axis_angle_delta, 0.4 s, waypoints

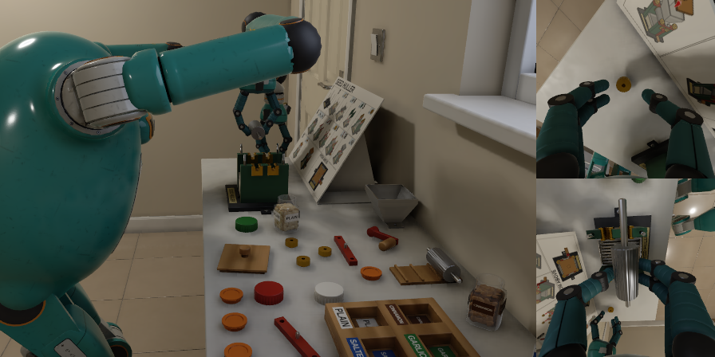R 446 -7 1006, 0 -1 -100, -94 34 0, 27, tips 0 -22 145, 12 22 146, -12 22 146. L 622 231 871, 0 0 -100, 41 -91 0, 45, tips 0 32 145, 12 -31 147, -12 -30 147. Base. Camera -103 -1102 1284, 45 84 -32, 89 -46 2

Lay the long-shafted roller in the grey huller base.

right position: -0.1 0.8 -4.4; rotation: 0.92 -0.37 0.14 0.3; gripper: 1.2; thumb: 0.0 2.9 -1.4; index: 0.0 -2.6 -1.1; middle: 0.0 -2.6 -1.0
left position: 0.0 0.0 0.0; thumb: 0.0 0.0 0.0; index: 0.0 0.0 0.0; middle: 0.0 0.0 0.0
base: 0.0 0.0 0.0
